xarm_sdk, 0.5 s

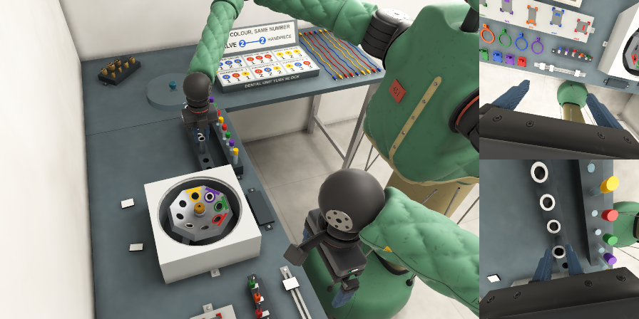R 688 -275 116, 0 0 -100, -100 -1 0, 25. L 609 376 350, 0 0 -100, 0 -100 0, 110. Base. Camera 853 607 947, -23 -65 -73, -95 31 2
right.set_servo_cartesian([687.8, -275.5, 116.2, 179.9, 0.1, -89.6])
right.set_gripper_position(192)
left.set_servo_cartesian([609.4, 376.4, 350.0, 179.9, 0.1, 0.0])
left.set_gripper_position(850)
base.move(0.0, 0.0, 0.0)

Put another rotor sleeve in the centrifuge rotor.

right.set_servo_cartesian([700.9, -228.1, 201.6, 180.2, -4.8, -89.7])
right.set_gripper_position(1)
left.set_servo_cartesian([608.9, 375.9, 350.5, 180.0, 0.1, 0.0])
base.move(0.1, 0.0, 0.0)
